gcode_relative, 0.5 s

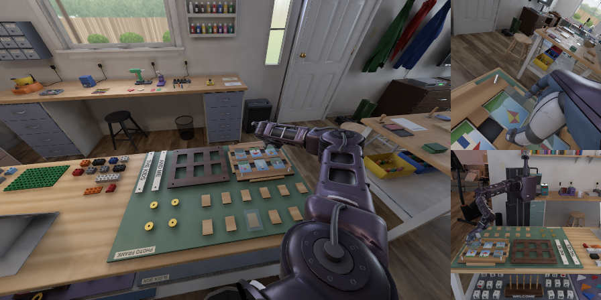R 429 -611 77, 24 -16 -96, -31 -95 8, 35, tips 13 7 105, 13 72 105, 5 37 57, -8 35 51, -18 33 47. Base. Camera 116 -57 565, 59 -48 -65, -63 -77 0

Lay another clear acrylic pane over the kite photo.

G91 G1 X7.6 Y-21.4 Z-9.5 A-0.1 B-0.2 C-9.5 S20.4
